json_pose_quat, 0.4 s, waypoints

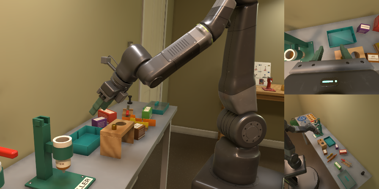R 475 246 180, 61 11 -79, 17 -99 0, 56. Base. Camera -50 791 410, 53 -82 -23, -83 -55 4
{"arm": {"position": [0.475, 0.246, 0.180], "rotation": [0.028, -0.942, -0.081, -0.326], "gripper": 0.056}, "base": [0.000, 0.000, 0.000]}

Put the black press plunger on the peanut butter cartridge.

{"arm": {"position": [0.541, 0.111, 0.165], "rotation": [-0.020, -0.946, 0.034, -0.321]}}
